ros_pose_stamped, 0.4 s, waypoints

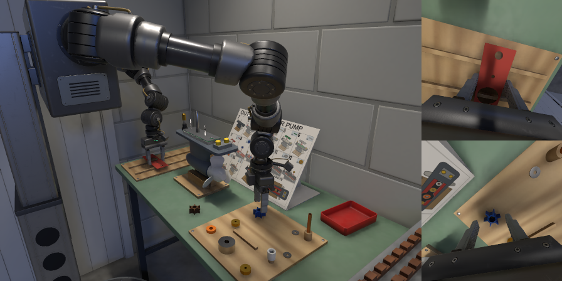R 488 -354 45, 0 0 -100, -41 -91 0, 58. L 364 233 27, 0 0 -100, -100 -4 0, 57. Base. Camera -77 -959 560, 50 80 -34, 84 -54 -3
right_pose: {position: {x: 0.4876, y: -0.3543, z: 0.0453}, orientation: {x: 0.978, y: -0.207, z: 0.001, w: 0.002}}
right_gripper: {position: 0.0579}
left_pose: {position: {x: 0.3638, y: 0.2328, z: 0.0272}, orientation: {x: -0.721, y: 0.693, z: 0.000, w: 0.001}}
left_gripper: {position: 0.0572}
base: {forward: 0.0000, left: 0.0000, turn_left: 0.000}

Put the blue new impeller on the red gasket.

right_pose: {position: {x: 0.4875, y: -0.3545, z: 0.0453}, orientation: {x: 0.978, y: -0.207, z: 0.001, w: 0.002}}
left_pose: {position: {x: 0.3696, y: 0.2129, z: 0.1768}, orientation: {x: -0.720, y: 0.693, z: 0.001, w: 0.001}}
left_gripper: {position: 0.0477}
